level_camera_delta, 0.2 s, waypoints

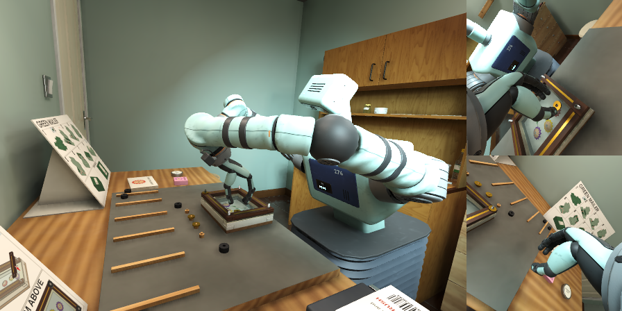R -77 156 843, 0 100 0, -90 -1 -43, 28, tips 13 19 104, 20 59 105, 5 60 105. L 24 226 567, 0 100 0, -96 0 -30, 26, tips 13 -20 104, 20 -59 105, 5 -59 105. Base. Camera 1131, 1 19 98, 100 -5 0

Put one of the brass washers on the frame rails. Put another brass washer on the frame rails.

R500500501500500500501t500500500i500500500m500500500 L500506500500500500501t500500500i500500500m500501500 B500500500
